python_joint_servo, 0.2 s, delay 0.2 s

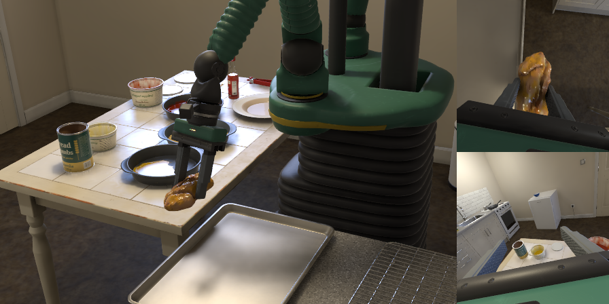R joints 11 -11 -17 142 100 53 54, 486 -190 512, 85 46 -24, 46 -89 -8, 110. L joints 107 23 32 120 150 -22 25, 150 644 259, 8 34 -94, 98 -20 1, 50. Torso joints 691. Camera -459 1611 876, 42 -80 -42, -89 -45 -5
right.servo_j([0.193, -0.200, -0.296, 2.477, 1.741, 0.930, 0.936])
right.gripper.move(0.110)
left.servo_j([1.867, 0.397, 0.557, 2.103, 2.619, -0.383, 0.444])
left.gripper.move(0.050)
torso.move(0.691)

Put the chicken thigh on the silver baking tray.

right.servo_j([0.193, -0.200, -0.297, 2.477, 1.740, 0.930, 0.936])
left.servo_j([1.979, 0.503, 0.488, 1.930, 2.626, -0.440, 0.401])
left.gripper.move(0.047)
